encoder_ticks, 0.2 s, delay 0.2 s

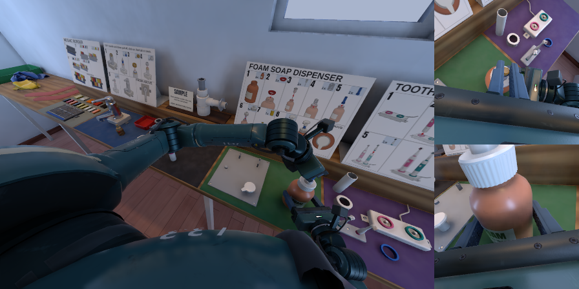R joints -14 15 -15 114 -147 24 -23, 459 -111 56, 85 46 -27, 48 -88 1, 75. L joints 65 18 -72 108 -131 64 29, 456 -109 203, 38 -61 -69, -84 -54 1, 10. Torso joints 439. Base. Camera 103 37 548, 64 32 -69, 45 -89 0
1894,2214,1880,3347,370,2324,1783,75,2793,2252,1224,3279,562,2773,2374,10,439,0,0,2048

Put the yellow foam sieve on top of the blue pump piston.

1894,2213,1881,3346,368,2325,1782,66,2794,2253,1224,3277,568,2769,2366,24,438,0,0,2048
